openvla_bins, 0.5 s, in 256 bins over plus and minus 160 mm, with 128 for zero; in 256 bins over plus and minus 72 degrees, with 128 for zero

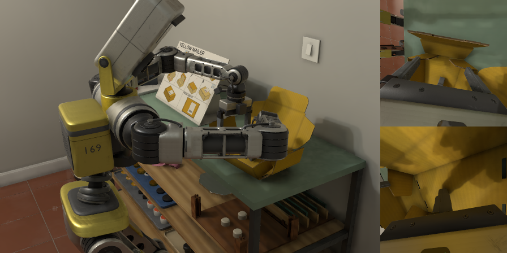R 221 109 1529, -11 60 79, 49 73 -48, 0. L 158 15 1573, -3 93 38, 85 -18 49, 109. Base. Camera 751, -3 -91 -41

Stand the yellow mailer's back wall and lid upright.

128 128 128 128 128 128 0 130 130 127 132 130 121 221 128 128 128
